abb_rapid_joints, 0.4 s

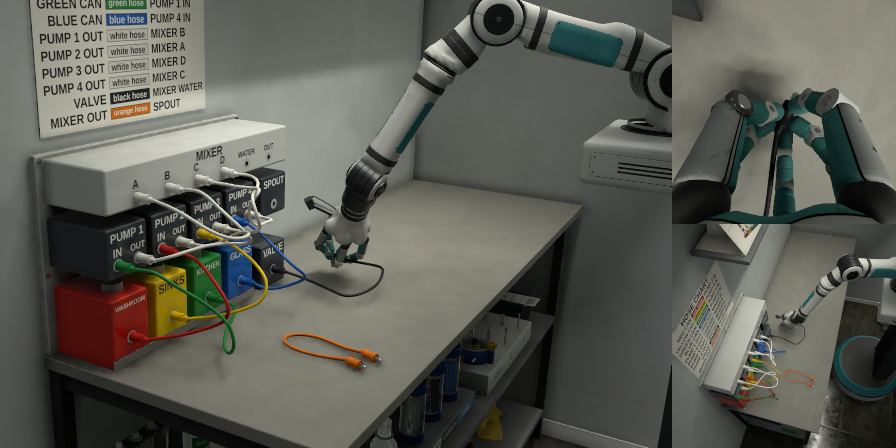R joints -25 67 83 112 -31 38, 692 165 51, 43 -33 -84, -66 -75 -5, 12, tips 0 -14 142, 20 -6 145, 8 10 142, -8 13 143, -15 -7 143. Torso joints 878. Base. Camera -110 1666 641, 45 -84 -29, -88 -48 3
MoveAbsJ [-25.1,67.4,82.7,112.3,-31.1,37.7], vmax, fine, tool0;
g_MoveTo 12.3;
Set_thumb [0.0,-13.8,142.3];
Set_index [19.9,-6.2,145.2];
Set_middle [8.0,10.2,142.2];
Set_ring [-8.3,13.3,143.5];
Set_little [-14.6,-6.9,142.9];
Set_torso [878.2];
Set_base [0.0,0.0,0.0];

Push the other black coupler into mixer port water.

MoveAbsJ [-25.2,66.9,82.9,112.9,-31.3,37.1], vmax, fine, tool0;
g_MoveTo 0.0;
Set_thumb [0.0,-2.8,135.3];
Set_index [-5.2,1.9,128.2];
Set_middle [-3.7,-4.6,129.3];
Set_ring [3.9,-5.5,129.2];
Set_little [5.8,2.1,128.8];
Set_base [0.1,0.0,0.0];
